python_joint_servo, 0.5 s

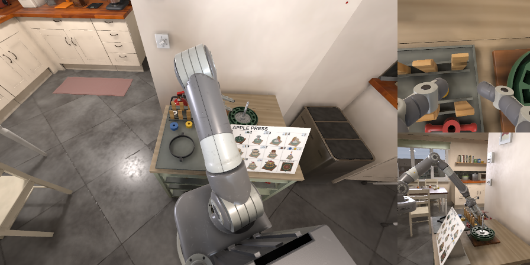R joints -5 48 -27 100 24 12 82, 706 -240 147, 38 -32 -87, -52 -85 9, 38, tips 0 -33 175, 30 124 157, 0 28 177, -30 120 162. Torso joints 828. Base. Camera 8 132 907, 55 -20 -81, -34 -94 0
arm.servo_j([-0.083, 0.839, -0.466, 1.738, 0.422, 0.206, 1.432])
arm.gripper.move(0.038)
arm.move_thumb(0.000, -0.033, 0.175)
arm.move_index(0.030, 0.124, 0.157)
arm.move_middle(0.000, 0.028, 0.177)
arm.move_ring(-0.030, 0.120, 0.162)
torso.move(0.828)
base.move(0.000, 0.000, 0.000)

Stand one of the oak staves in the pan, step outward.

arm.servo_j([0.318, 0.866, 0.156, 1.567, 0.108, 0.269, 0.774])
arm.gripper.move(0.027)
arm.move_thumb(0.000, -0.028, 0.175)
arm.move_middle(0.000, 0.024, 0.177)
arm.move_ring(-0.030, 0.124, 0.157)
base.move(0.000, 0.000, 0.001)
